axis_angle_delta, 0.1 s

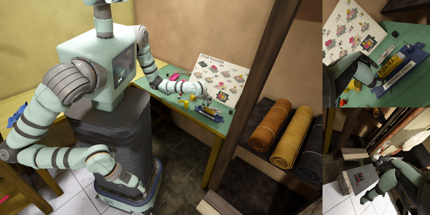R 242 -321 65, 0 0 -100, 100 0 0, 81, tips 13 -10 103, 18 89 104, 3 90 105. L 452 290 42, 0 0 -100, -45 -89 0, 21, tips 13 -16 104, 13 -63 105, 6 -36 56. Base. Camera 439 -581 725, -23 73 -64, 95 30 0

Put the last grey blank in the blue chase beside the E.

right position: 0.0 0.0 0.0; rotation: -0.77 -0.64 0.03 0.1
left position: -0.1 0.0 1.9; rotation: 0.04 0.03 -1.00 0.5; gripper: 2.9; thumb: 0.0 0.5 0.0; index: 0.0 -0.5 0.0; middle: 0.0 0.0 0.5
base: 0.0 0.0 0.0
